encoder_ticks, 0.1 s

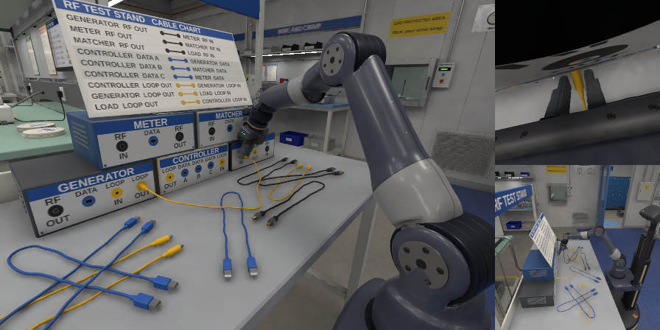R joints 23 45 57 11 56 -27, 669 -214 60, 42 0 -91, 0 -100 0, 22. Torso joints 377. Base. Camera 86 426 319, 63 -71 -33, -74 -67 2
2305,2556,2698,2177,2680,1738,22,377,0,0,2048

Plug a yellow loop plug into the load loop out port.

2307,2544,2705,2178,2686,1737,27,377,0,0,2048
